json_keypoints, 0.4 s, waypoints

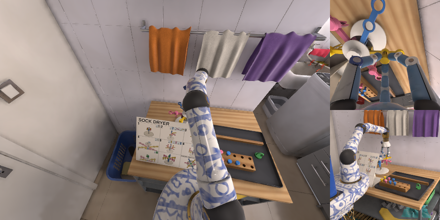R 661 62 168, 0 2 -100, 56 -83 -1, 19, tips 0 -17 146, 14 8 146, -16 9 146. Base. Camera 18 164 798, 66 11 -74, 17 -99 0
{"arm": {"points": [660.5, 60.6, 288.2, 650.3, 78.5, 168.4, 671.7, 46.4, 168.0], "thumb": [0.0, -17.5, 146.0], "index": [14.1, 8.2, 145.7], "middle": [-15.6, 9.1, 146.0]}, "base": [0.0, 0.0, 0.000]}

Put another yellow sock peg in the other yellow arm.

{"arm": {"points": [660.7, 62.4, 268.6, 654.6, 73.1, 148.6, 667.9, 53.2, 148.5], "thumb": [0.0, -16.9, 145.4], "index": [13.1, 7.3, 145.3], "middle": [-14.7, 8.1, 145.5]}}
